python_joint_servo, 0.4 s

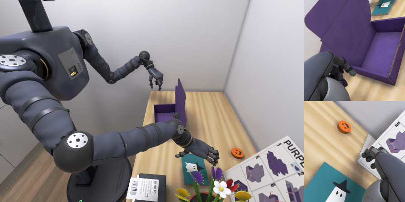R joints 65 37 -87 74 43 -47 55, 669 -228 84, 0 0 -100, 100 -1 0, 96, tips 14 -33 110, 19 127 108, 4 127 110, -15 118 111, -29 111 98. L joints 11 23 4 114 50 -90 -23, 484 240 170, 0 -9 -100, -78 62 -5, 34, tips 15 -13 125, 15 -81 125, 7 -43 74, -10 -40 66, -22 -39 59. Torso joints 788. Base. Camera 520 -613 660, -6 82 -57, 100 5 -4
right.servo_j([1.139, 0.652, -1.520, 1.284, 0.751, -0.813, 0.962])
right.gripper.move(0.096)
right.move_thumb(0.014, -0.033, 0.110)
right.move_index(0.019, 0.127, 0.108)
right.move_middle(0.004, 0.127, 0.110)
right.move_ring(-0.015, 0.118, 0.111)
right.move_little(-0.029, 0.111, 0.098)
left.servo_j([0.193, 0.410, 0.073, 1.993, 0.867, -1.577, -0.403])
left.gripper.move(0.034)
left.move_thumb(0.015, -0.013, 0.125)
left.move_index(0.015, -0.081, 0.125)
left.move_middle(0.007, -0.043, 0.074)
left.move_ring(-0.010, -0.040, 0.066)
left.move_little(-0.022, -0.039, 0.059)
torso.move(0.788)
base.move(0.000, 0.000, 0.000)

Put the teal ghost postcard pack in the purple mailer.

right.servo_j([1.129, 0.647, -1.520, 1.270, 0.745, -0.801, 0.962])
right.move_thumb(0.015, -0.032, 0.109)
right.move_index(0.020, 0.128, 0.108)
right.move_middle(0.004, 0.129, 0.108)
right.move_ring(-0.012, 0.127, 0.107)
right.move_little(-0.029, 0.123, 0.087)
left.move_little(-0.021, -0.039, 0.059)
